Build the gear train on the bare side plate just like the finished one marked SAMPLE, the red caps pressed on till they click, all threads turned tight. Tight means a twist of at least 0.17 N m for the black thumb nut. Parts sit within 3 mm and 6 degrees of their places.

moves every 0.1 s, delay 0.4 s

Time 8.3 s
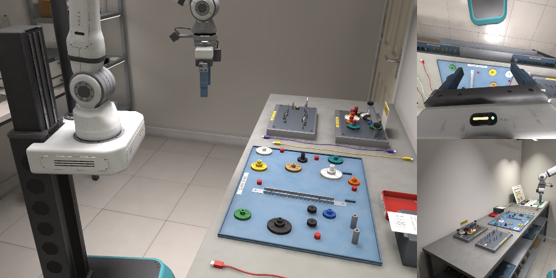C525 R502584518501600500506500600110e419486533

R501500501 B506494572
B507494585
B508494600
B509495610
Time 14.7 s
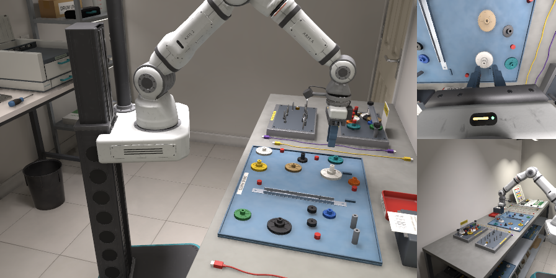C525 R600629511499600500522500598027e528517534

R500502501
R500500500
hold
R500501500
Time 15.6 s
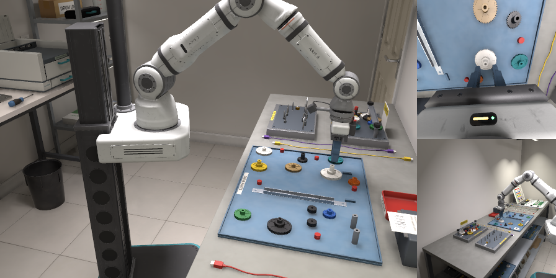C525 R601637510500600500528500596027e532522532

R500507500
hold
hold
R500499500500500499473
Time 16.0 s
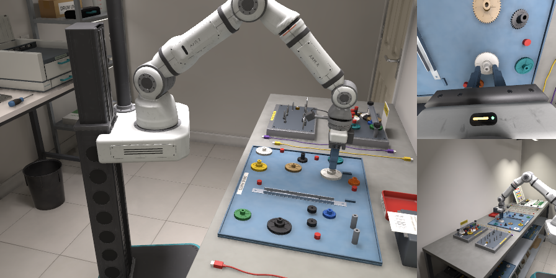C525 R601645509499600500528500596027e534526531

hold
hold
hold
hold
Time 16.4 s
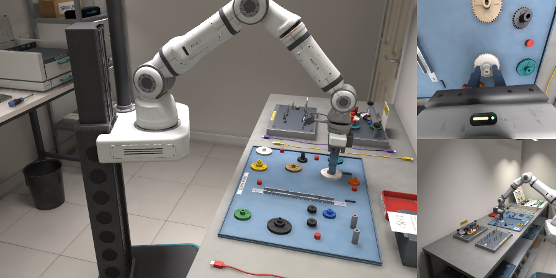C525 R601646509500600500528500596027e534526531

hold
hold
hold
R500489500
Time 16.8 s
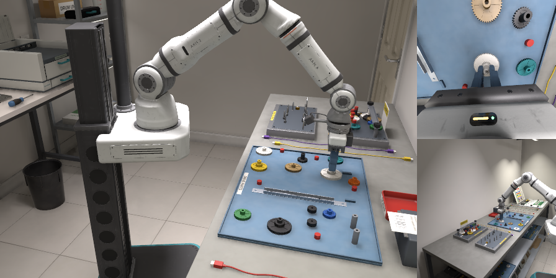C525 R601646509500600500528500596013e534526531

R500477501
R500463505
R500457512
R502460525
R503470539500500501500
R503481549
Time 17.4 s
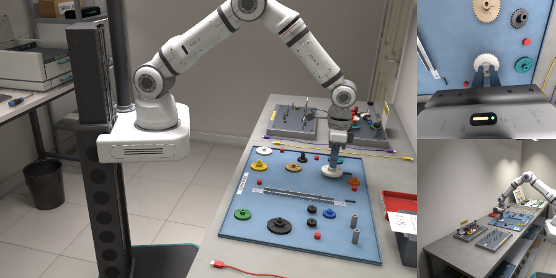C525 R601639509501600500528500596013e531521533

R503490552
R503496553
R504499554
R504500554
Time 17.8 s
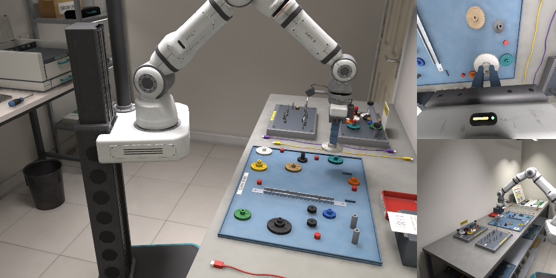C525 R601624522500600500528500596013e526513542

R504499554
R503499554
R503500554
R504500554
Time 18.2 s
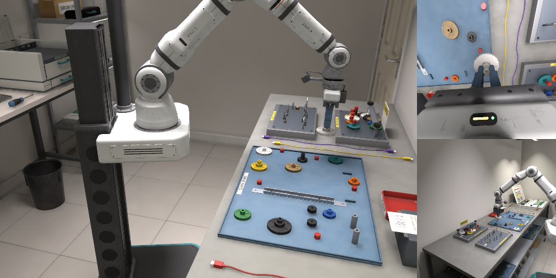C525 R603622546500600500528500596013e526512553

R504500553
R504500553
R503500554
R504500554
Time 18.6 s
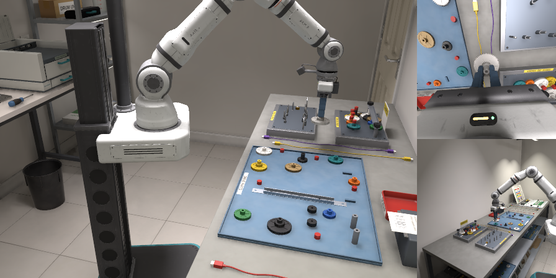C525 R604622570500600500528500596013e527514564

R504500554
R504500554
R503500554
R503499553
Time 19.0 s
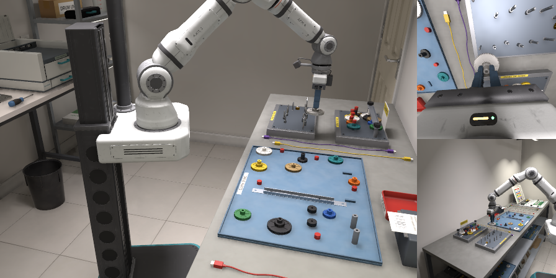C525 R606622593500600500528500596013e528517576

R503501551
R503506541
R502512529500500499500
R501513515
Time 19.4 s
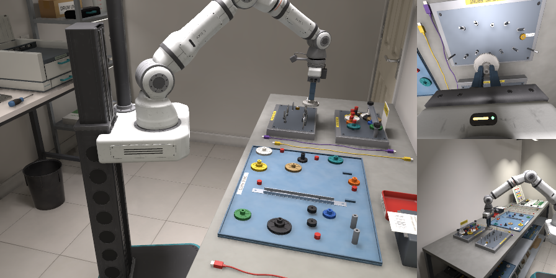C525 R607622617500600500528500596013e530524587

R500512506
R500507500
hold
hold
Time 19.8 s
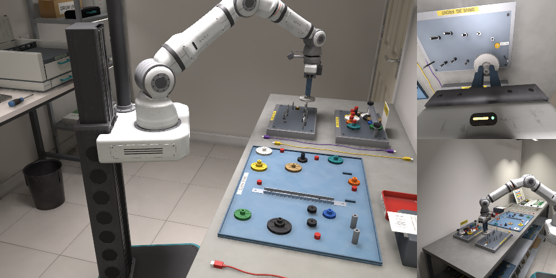C525 R608626633500600500528500596013e532531595

hold
R500500500
R499500502
R498501503
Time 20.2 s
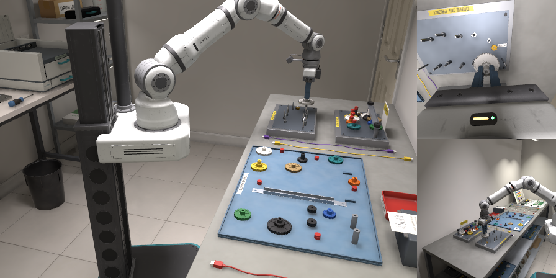C525 R608628634500600500528500596013e533532595

R498503502
R499504500
R500504500
R500505500
R500505500
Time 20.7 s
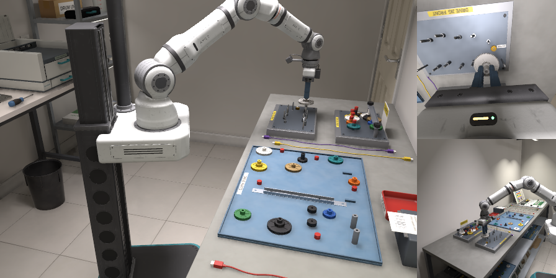C525 R608629635500600500528500596013e533532596

R500505500
R500504500
R500505500
R499505500
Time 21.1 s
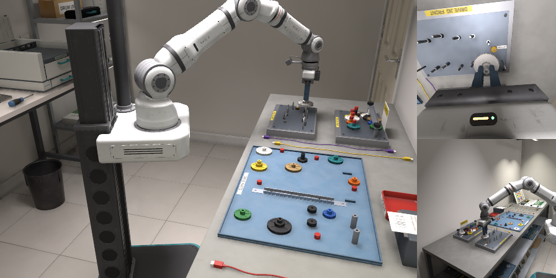C525 R608632635500600500528500596013e533533596

R499505500
R500505500
R500505500
R500504500
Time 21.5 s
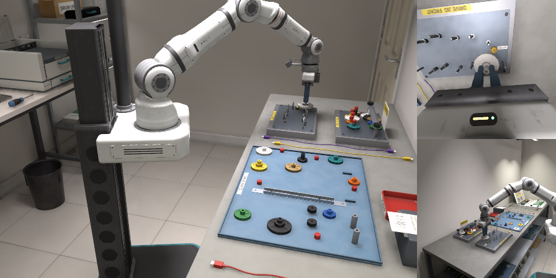C525 R608634635500600500528500596013e534534596

R499504500
R499505500
R500505500
R500505500
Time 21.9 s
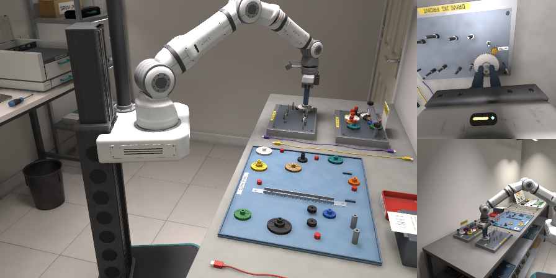C525 R608636635500600500528500596013e534535597

R499504500
R499502500
hold
R500500500
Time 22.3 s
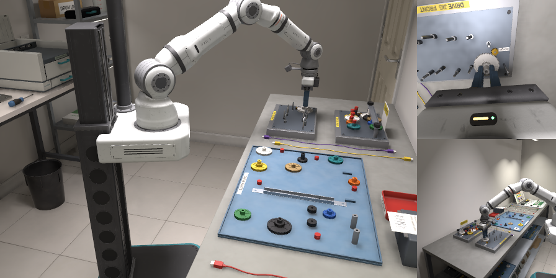C525 R608638635500600500528500596013e535536597

hold
R500500500500500500514
hold
hold
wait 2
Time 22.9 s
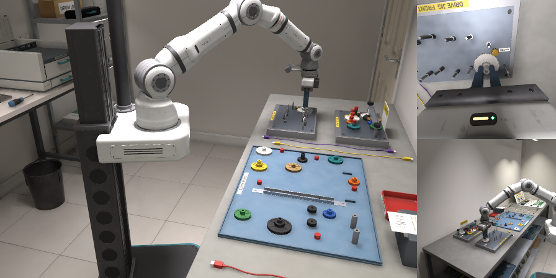C525 R608639635500600500528500596013e535536597

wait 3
R499490500
R499481497
R495475486
R491476473
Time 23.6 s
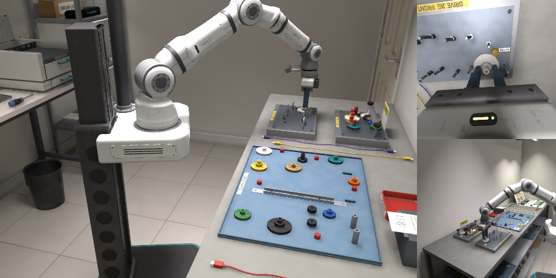C525 R608639635500600500528500596027e535536597

R487484461
R485493453
R484498449500500501500
R483499449
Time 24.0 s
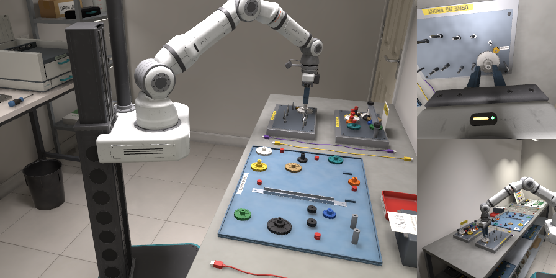C525 R607631631501600500528500596027e531528593

R483500449
R483500449
R483499449
R483499449
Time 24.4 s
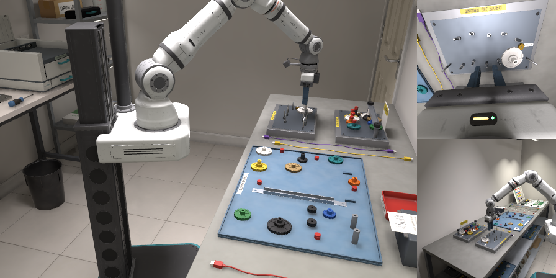C525 R600628610500600500528500596027e527517581

R484500449
R484500450
R484499450
R483499449
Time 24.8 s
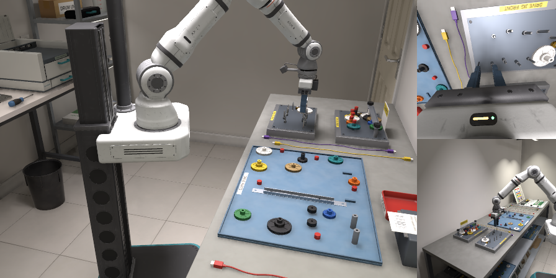C525 R593628588500600500528500596027e522510570

R483500449
R484500450
R484499450
R484499449
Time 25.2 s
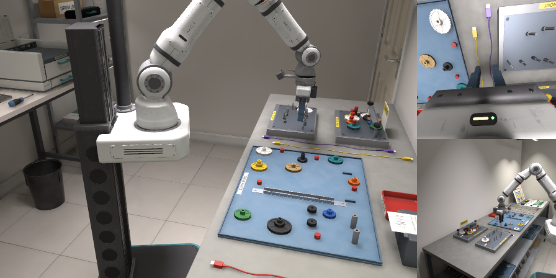C525 R586628565500600500528500596027e518506559

R484500449
R484500449
R483500450
R484499450
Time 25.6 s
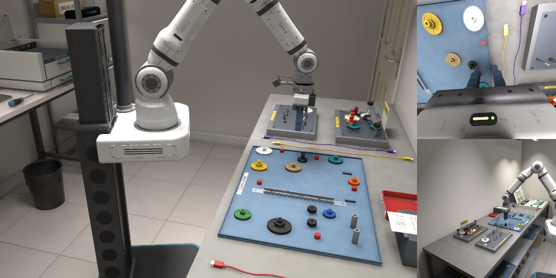C525 R579628543500600500528500596027e514503549

R484499450
R484500449
R484500449500500500500
R484500449
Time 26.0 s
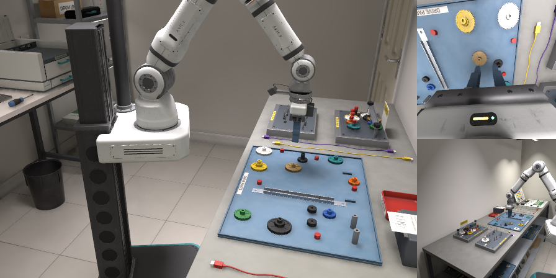C525 R572628520500600500528500596027e510502538

R484500449
R484500450
R484500450
R484500449
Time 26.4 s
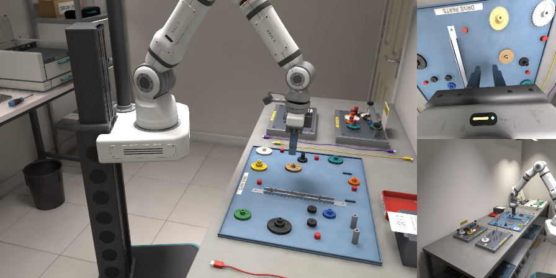C525 R565628498500600501528499596027e508503528

R484502449
R484504450
R485508451
R486511453
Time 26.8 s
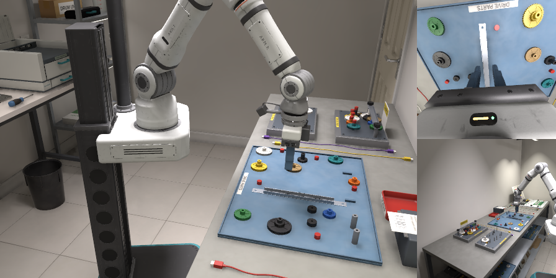C525 R558628476500600500528500596027e505506517

R488515462
R491518474
R495517486
R498513494
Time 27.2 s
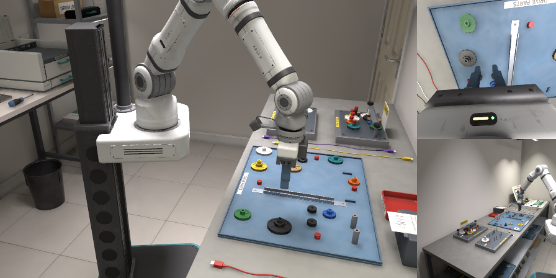C525 R551631454500600500528500596027e504513505

R500507499
R500502500
hold
hold
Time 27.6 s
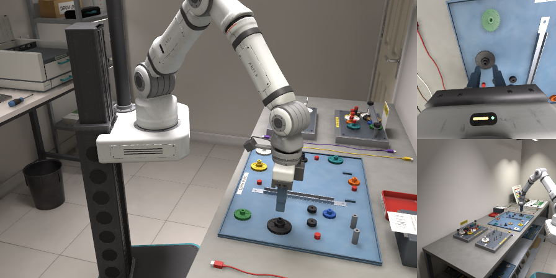C525 R548638444500600500528500596027e505518498

R500506500
R500513500
R501517500
R501516500
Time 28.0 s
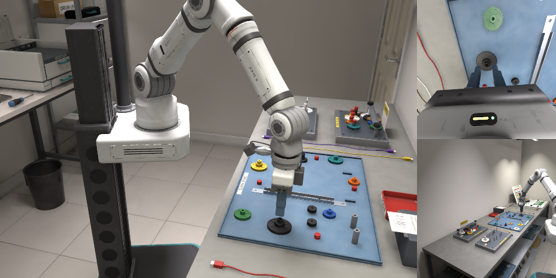C525 R548639443500600500528500596027e505519498

R500511500
R500505500
R499502500
hold
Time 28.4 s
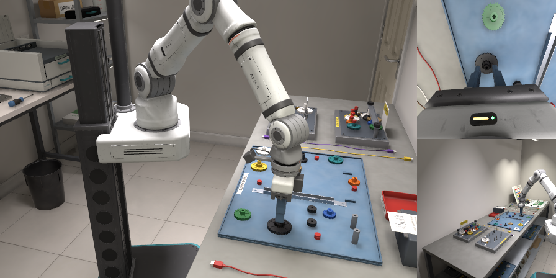C525 R548646443500600500528500596027e507522496

R500500500
R500500500500500500473
hold
hold
